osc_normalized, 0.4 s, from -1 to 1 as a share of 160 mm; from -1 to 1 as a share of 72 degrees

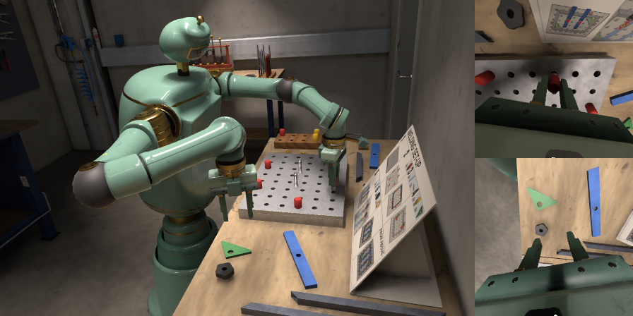R 360 -364 169, 1 0 -100, 93 36 1, 50. L 570 -19 87, 0 1 -100, -25 -97 -1, 23. Base. Camera 625 -1079 674, -30 86 -42, 95 28 -10

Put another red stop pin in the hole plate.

[0.000, 0.000, 0.000, 0.000, 0.000, 0.000, 0.09, -0.006, 0.000, -0.055, 0.000, 0.000, 0.000, 0.75, 0.000, 0.000, 0.000]
